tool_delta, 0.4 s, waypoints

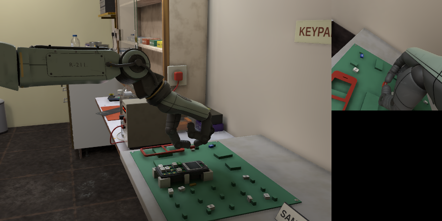R 69 301 755, 13 99 2, 98 -13 15, 0, tips 22 41 129, 24 68 131, 8 54 78, -13 50 69. Base. Camera 342, 0 26 97, 100 1 0

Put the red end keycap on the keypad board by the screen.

R473486498500493549499t501504498i501496498m500500500r500500500 B500500500
